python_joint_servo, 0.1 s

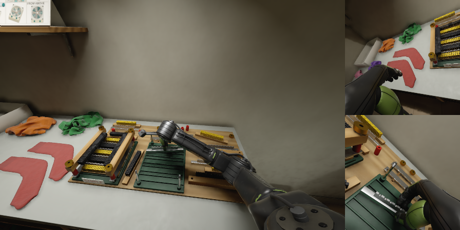R joints 42 34 -38 99 19 -94 59, 558 -260 66, 0 0 -100, 89 -46 0, 14, tips 15 33 125, 24 61 125, 6 61 125, -10 40 66, -22 39 59. L joints 113 69 -97 117 76 -75 50, 473 290 263, 0 0 -100, -100 0 0, 96, tips 15 12 123, 21 -106 124, 4 -106 125, -13 -107 122, -28 -104 102. Torso joints 450. Base. Camera 101 -44 590, 73 -42 -54, -50 -87 0
right.servo_j([0.732, 0.600, -0.665, 1.727, 0.330, -1.639, 1.035])
right.gripper.move(0.014)
right.move_thumb(0.015, 0.033, 0.125)
right.move_index(0.024, 0.061, 0.125)
right.move_middle(0.006, 0.061, 0.125)
right.move_ring(-0.010, 0.040, 0.066)
right.move_little(-0.022, 0.039, 0.059)
left.servo_j([1.979, 1.209, -1.698, 2.050, 1.328, -1.303, 0.881])
left.gripper.move(0.096)
left.move_thumb(0.015, 0.012, 0.123)
left.move_index(0.021, -0.106, 0.124)
left.move_middle(0.004, -0.106, 0.125)
left.move_ring(-0.013, -0.107, 0.122)
left.move_little(-0.028, -0.104, 0.102)
torso.move(0.450)
base.move(0.000, 0.000, 0.000)

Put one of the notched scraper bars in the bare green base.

right.gripper.move(0.004)
right.move_thumb(0.015, 0.039, 0.125)
right.move_index(0.024, 0.056, 0.125)
right.move_middle(0.006, 0.056, 0.125)
right.move_ring(-0.010, 0.041, 0.066)
right.move_little(-0.021, 0.039, 0.059)
